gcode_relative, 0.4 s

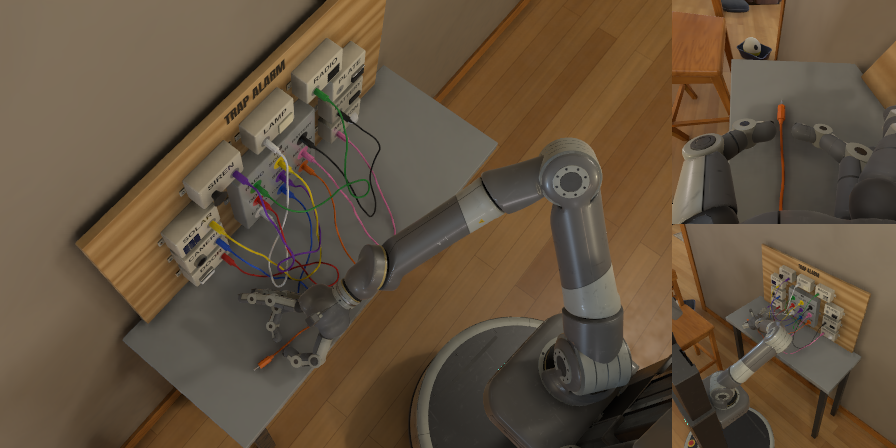R 518 404 41, 18 82 -54, 98 -12 14, 18, tips 0 -22 158, 30 124 157, 0 20 160, -30 125 157. Base. Camera 234 574 1490, 26 -28 -92, -70 -71 3

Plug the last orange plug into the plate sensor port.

G91 G1 X2.9 Y20.9 Z-15.7 A0.0 B0.0 C0.0 S18.4
